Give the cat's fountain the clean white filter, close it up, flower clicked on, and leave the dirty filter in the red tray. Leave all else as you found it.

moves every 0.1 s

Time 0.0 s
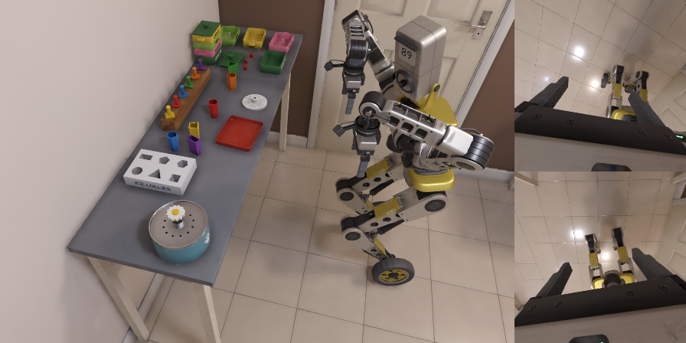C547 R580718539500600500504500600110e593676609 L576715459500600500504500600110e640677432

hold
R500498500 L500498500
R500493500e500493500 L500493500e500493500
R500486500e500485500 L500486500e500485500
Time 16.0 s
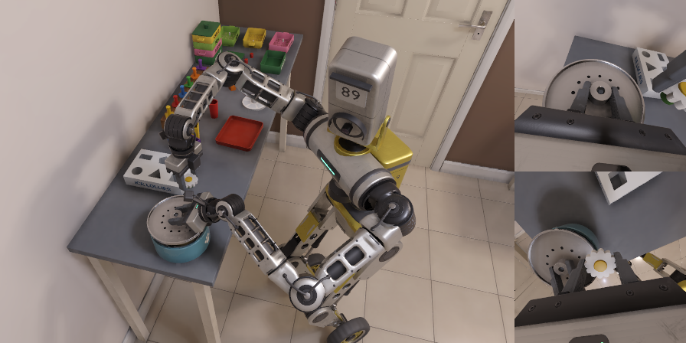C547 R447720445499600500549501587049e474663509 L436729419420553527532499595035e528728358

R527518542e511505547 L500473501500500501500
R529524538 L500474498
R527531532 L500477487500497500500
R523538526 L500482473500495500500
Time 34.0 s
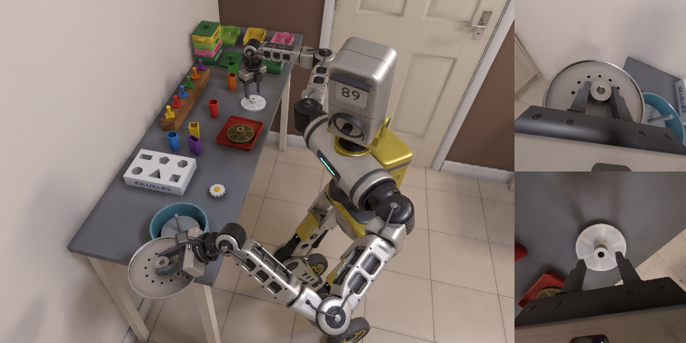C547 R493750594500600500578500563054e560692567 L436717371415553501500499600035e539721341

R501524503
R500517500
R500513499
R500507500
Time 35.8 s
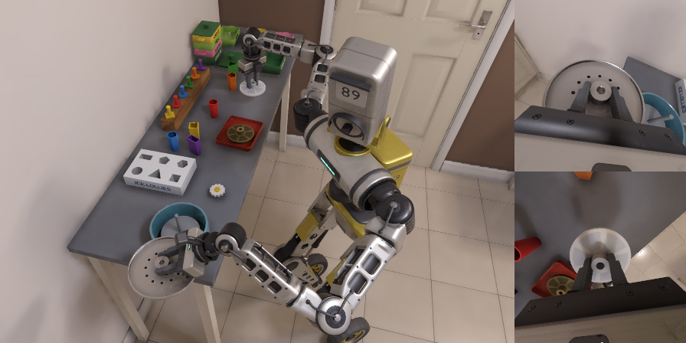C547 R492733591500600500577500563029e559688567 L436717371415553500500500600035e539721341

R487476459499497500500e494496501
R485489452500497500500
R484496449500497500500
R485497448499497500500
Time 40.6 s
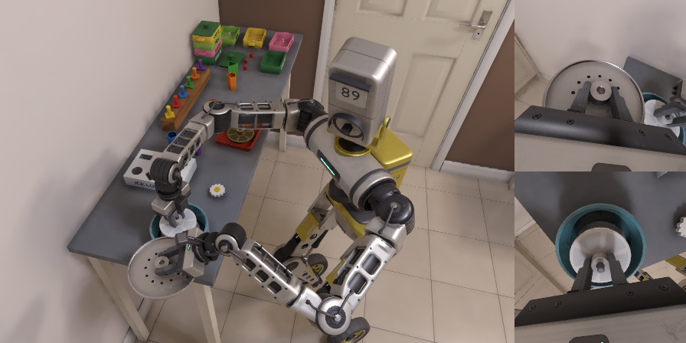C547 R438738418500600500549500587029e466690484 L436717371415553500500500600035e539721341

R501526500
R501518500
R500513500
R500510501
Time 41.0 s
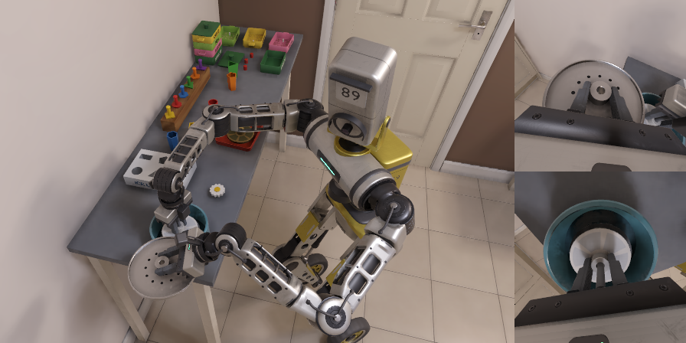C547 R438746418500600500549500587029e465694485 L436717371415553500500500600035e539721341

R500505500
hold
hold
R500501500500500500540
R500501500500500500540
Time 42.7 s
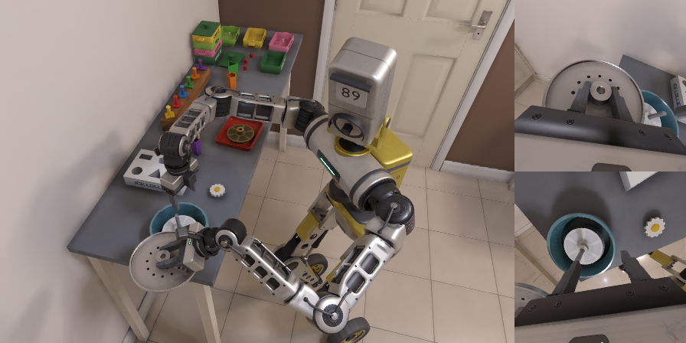C547 R445724432499600500549500587072e466685499 L436717378415553504505499600035e537721343

R523508542e505504547 L500502549500509500500
R523508542 L500502550500510500500
R522508542 L500501550500510501500
R521512541 L500502550500510501500
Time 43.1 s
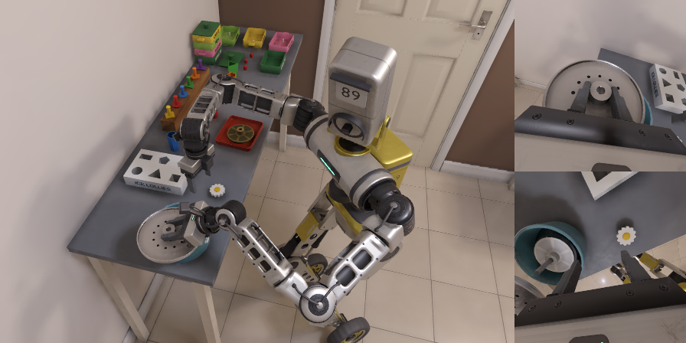C547 R455727450499600500549501587072e469687519 L435718400417553517519499598035e531722350

R520517538 L500503548500509500500
R516527529 L500504540500508500500
R511535520 L500503530500506500500
R506534510 L500502516
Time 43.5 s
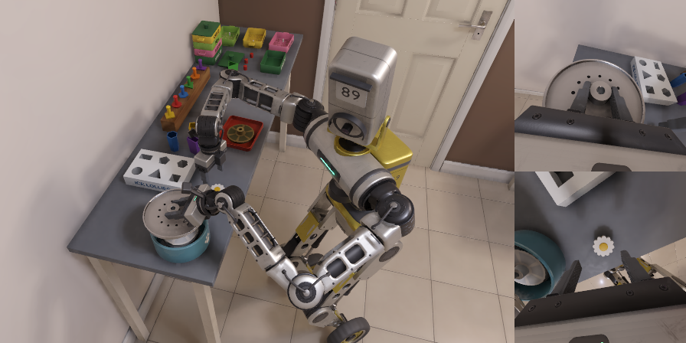C547 R462738463500600500549500587072e475693534 L435720418419553526531500595035e526723358

R502527503 L500500505500501500500
R500515500
R500505500
R500501500
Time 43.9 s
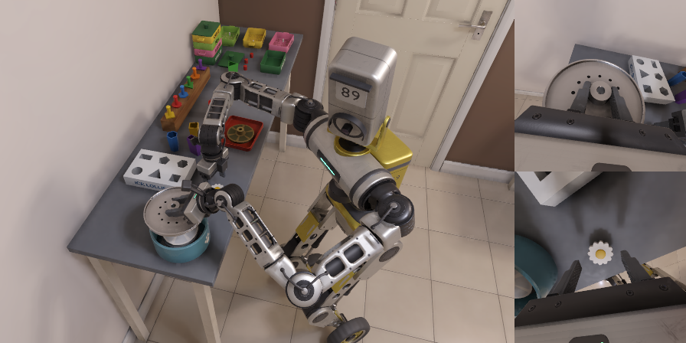C547 R462746464500600500549500587072e476696535 L435720419420553527532500595035e525723358

hold
hold
R501510500 L501506500
R501520500 L501512500
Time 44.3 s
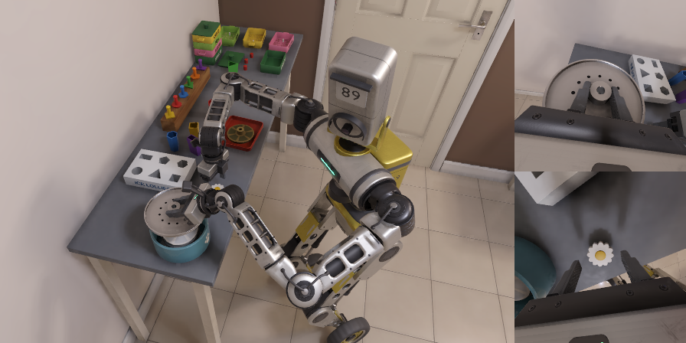C547 R463749464500600500549500587072e476697535 L436722419420553527532500595035e526724358

R500520500e499504500 L500513500
R500516499e500502500 L500509499
R501513499 L500507499
R501511500 L500507500
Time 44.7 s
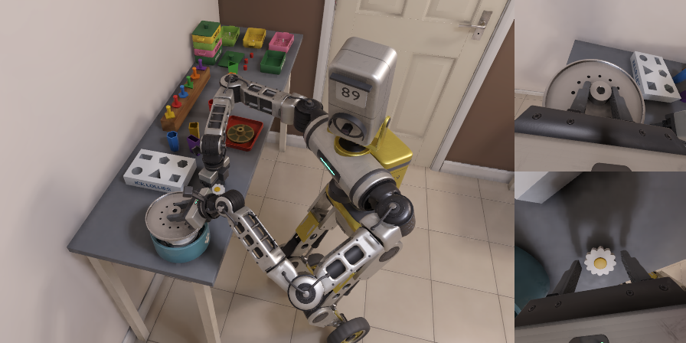C547 R463756464500600500549500587072e475699535 L435726419419553527532500595035e527726358

R500506500
L501501500
hold
hold
R500500501500500500460
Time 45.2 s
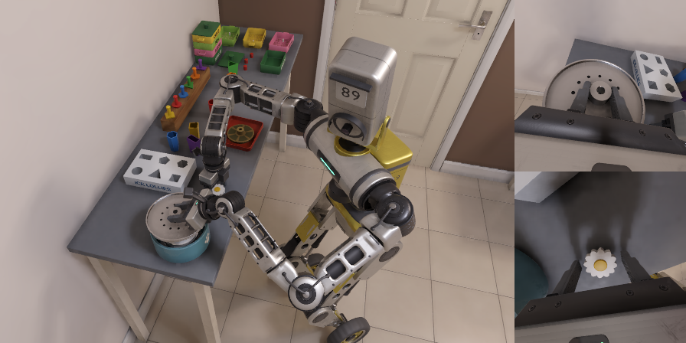C547 R463757464500600500549500587072e475699535 L436727419420553527532500595035e527727358

R500500500500500500460
R500500500500500500460
R500499500500500500460
R500497500500500500490 L500501500
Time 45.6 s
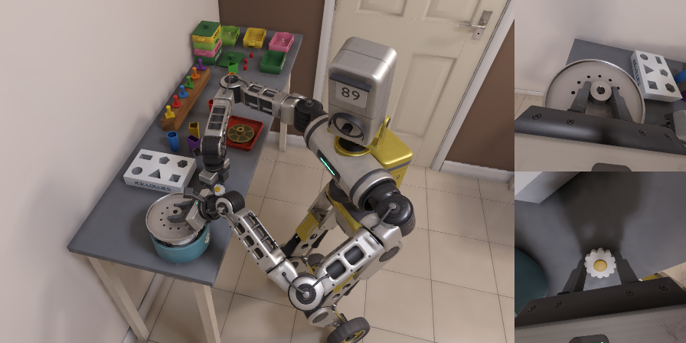C547 R463757464500600500549500587049e476699535 L436727419420553527532500595035e527727358

R500482500500500500490 L500509500
R500465499500500500490 L500518500
R497453497 L500518500e505507498
R494449494 L501514500
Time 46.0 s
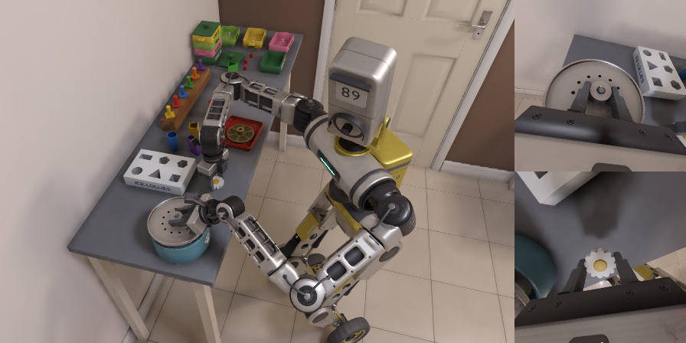C547 R462744464500600500549500587049e475695534 L435733419420553527532500595035e529730358

R486452485 L500510500
R479459476 L500508500
R472470468e486483463 L500505500
R469480462e487485458
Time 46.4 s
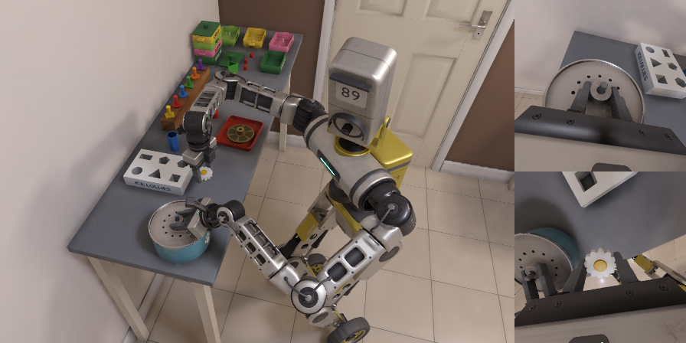C547 R453725454501600500549500587049e470687522 L435737419419553527532500595035e530732358

R471489456
R475494452
R480499449
R484502449
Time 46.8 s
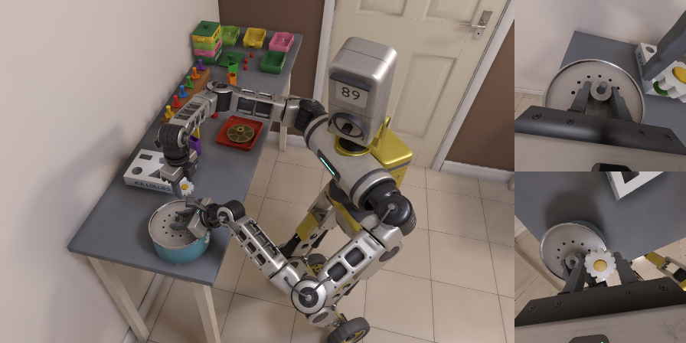C547 R442722433501600500549499587049e466684499 L436737419419553527531500595035e530732358

R487504456
R490504467
R494503482
R497501494
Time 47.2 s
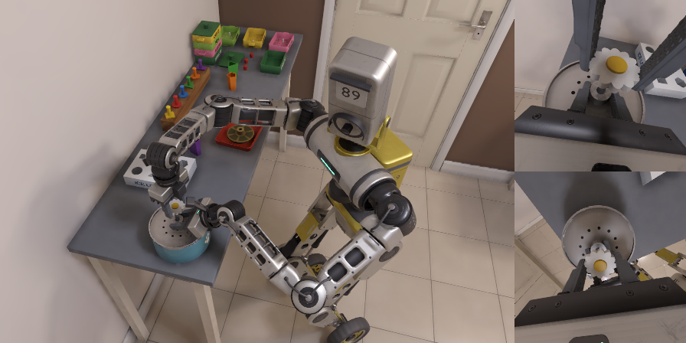C547 R438723419500600500549500587049e467683483 L436737419419553527531500595035e530732358

hold
hold
R500503500
R500507499
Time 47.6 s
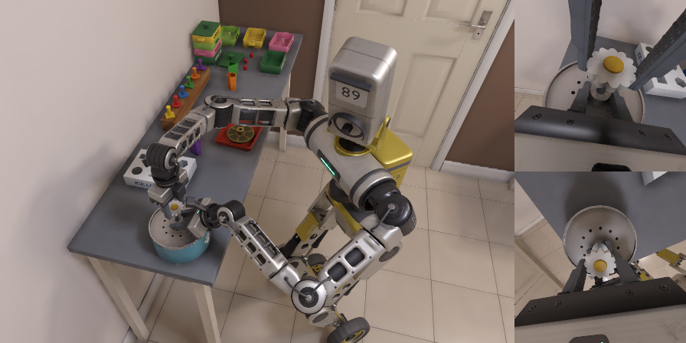C547 R438723418500600500549500587049e467683483 L436737419419553527531500595035e530732358

R500509499
R500511500
R499512501
R500512500
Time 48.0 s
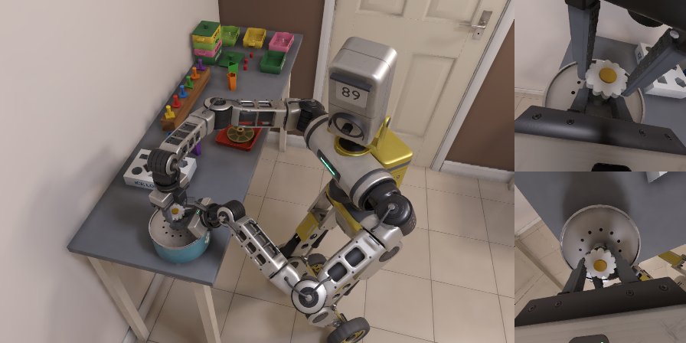C547 R438728418500600500549500587049e466686483 L436737419419553527532500595035e530732358

R500507500
hold
hold
R500509500
R500515500
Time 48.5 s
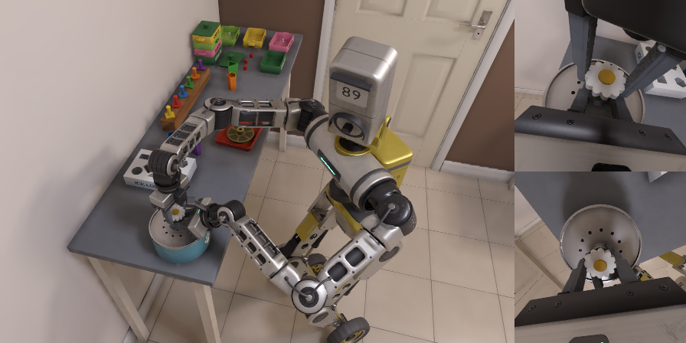C547 R438729418499600499549501587049e466686484 L436737419419553527531500595035e530732358

R500520500
R500523500
R500523500
R500522500
R500514500
R500506500
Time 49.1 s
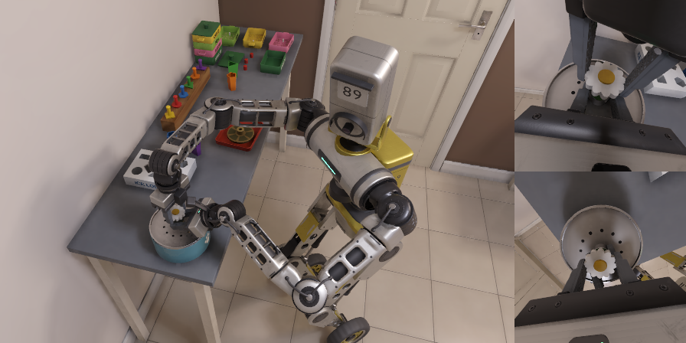C547 R438729418499600499549501587049e466686484 L436737419419553527532500595035e530732358

R500501500
R500498500
R500497500
hold
hold
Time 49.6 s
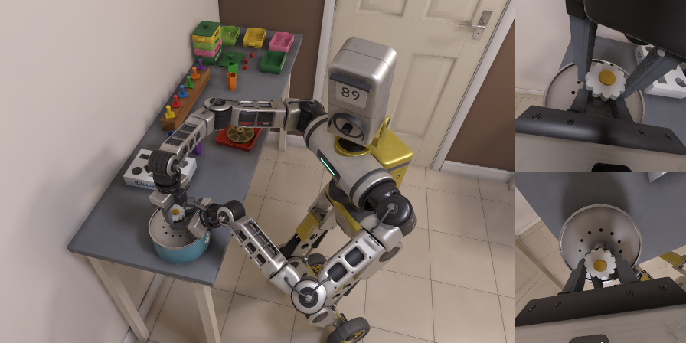C547 R438729418500600500549501587049e466686484 L436737419419553527532500595035e530732358

R500497500500500500525 L500501500500500500525
hold
hold
hold
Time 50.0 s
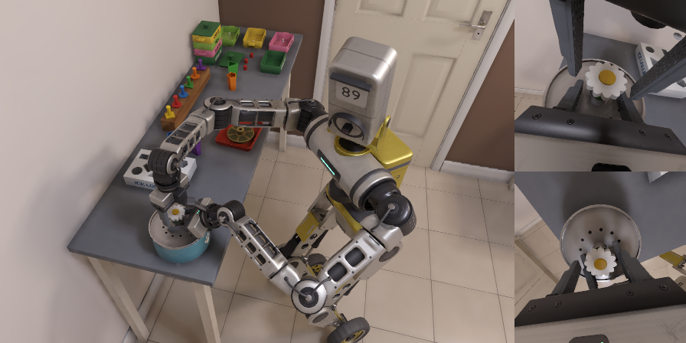C547 R438728418500600499549501587074e466686484 L436737419419553527532500595060e530732358

R500493500 L507497497500499500500
R500479500 L521491492500498500500
R505467503 L532485486500497500500
R512463508 L537481481500496500500
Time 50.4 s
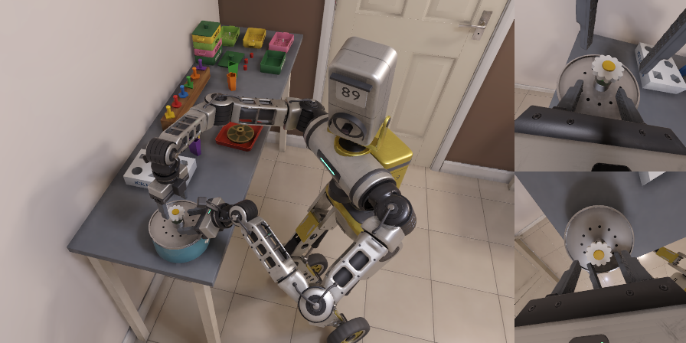C547 R439717419500600499549501587074e467682483 L446732414418552524528500596060e534732353

R520468516e504475520 L536479476500496500500
R530479523e504475533 L533478471500496499500
R536487528e504482538 L531477467500496499500
R537490529e504489536 L529477466500496500500
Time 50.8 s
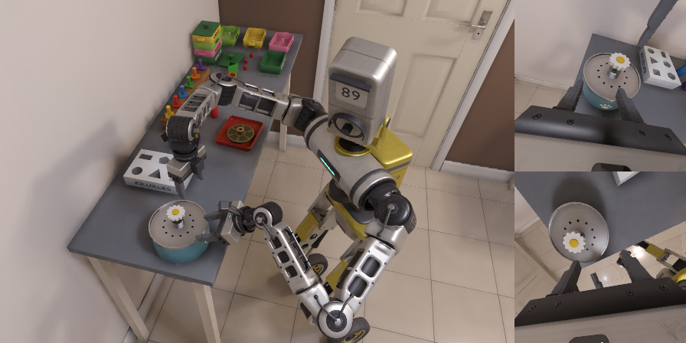C547 R453708430499600499549501587074e469672496 L460722401417553519522499598060e543729342

R533491526e504493530 L526480469500496500500
R526493520 L521483474500497500500
R517496513 L514489483500498500500
R507499506501500499500 L506495493
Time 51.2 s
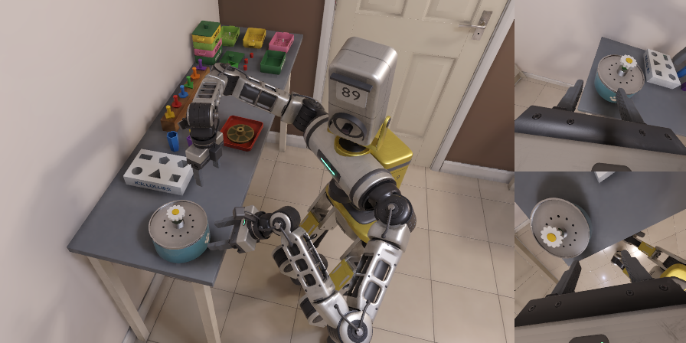C547 R463706437499600499549501587074e471670506 L468716392416552516518499598060e551726335

hold
L499500500
hold
hold
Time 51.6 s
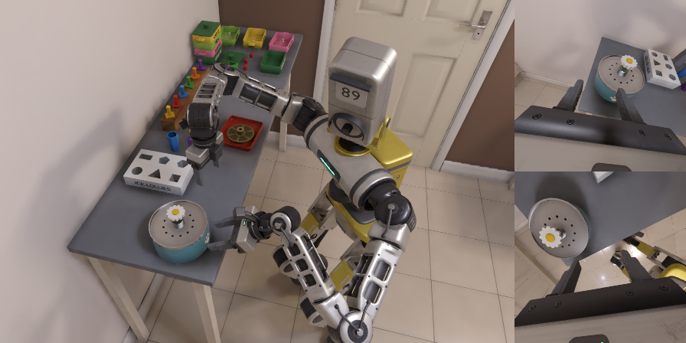C547 R462706437500600500549500587074e471670506 L468716392416552516518499598060e551725334

hold
hold
hold
hold
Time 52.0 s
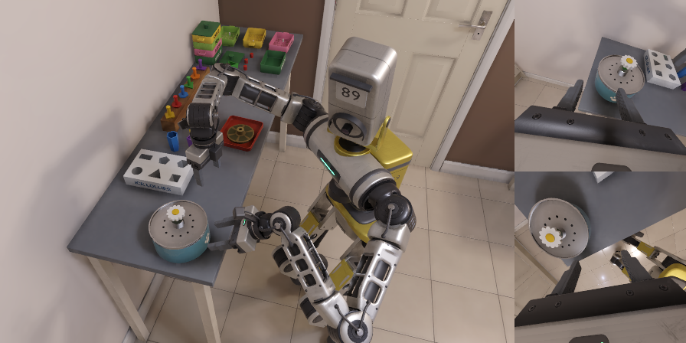C547 R462706437500600500549500587074e470670506 L468716392416552516518499598060e551725334

done
